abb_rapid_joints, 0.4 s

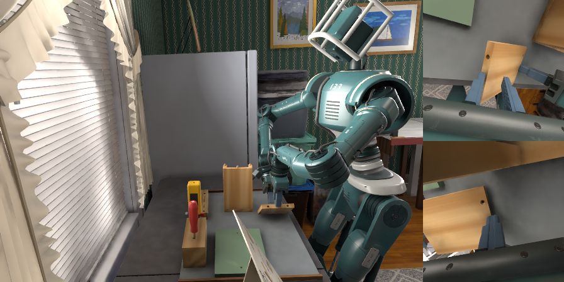R joints 64 42 -116 108 -116 21 -106, 317 -53 774, 2 61 -79, -2 -79 -61, 0. L joints 61 38 -92 121 62 -71 83, 319 60 859, 0 -24 -97, -2 -97 24, 31. Torso joints 446. Base. Camera 555 1122 1351, 0 -97 -23, -100 1 -4
T_ROB_R: MoveAbsJ [64.0,42.2,-116.4,108.3,-116.5,20.9,-105.7], vmax, fine, tool0;
T_ROB_R: g_MoveTo 0.0;
T_ROB_L: MoveAbsJ [61.3,38.2,-92.2,120.9,61.8,-71.1,83.3], vmax, fine, tool0;
T_ROB_L: g_MoveTo 30.6;
Set_torso [446.0];
Set_base [0.0,0.0,0.0];

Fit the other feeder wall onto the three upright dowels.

T_ROB_R: MoveAbsJ [66.0,41.3,-121.7,106.0,-106.8,11.5,-115.0], vmax, fine, tool0;
T_ROB_L: MoveAbsJ [68.7,18.6,-92.9,113.8,67.4,-88.3,94.9], vmax, fine, tool0;
T_ROB_L: g_MoveTo 30.1;
Set_base [-0.1,0.0,0.0];
